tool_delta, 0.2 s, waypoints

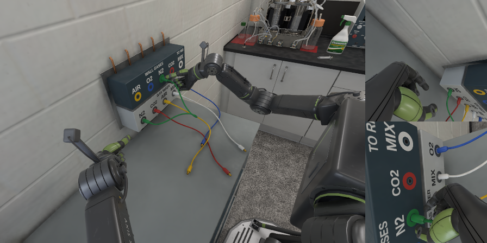R -77 414 756, -99 13 3, 12 80 59, 17, tips 15 24 124, 15 69 125, 7 43 74, -10 40 66, -22 40 59. L -197 410 381, 28 26 92, 79 -60 -7, 17, tips 15 -24 124, 15 -69 125, 7 -43 74, -10 -40 66, -21 -39 59. Base. Camera 694, -3 66 75, 100 4 0

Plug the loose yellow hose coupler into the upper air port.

R504499486501500500500t500500500i500500500m500500500r500500499l501500501 L500501500t500500500i499500500m500500500r500500499l500500500 B500500501
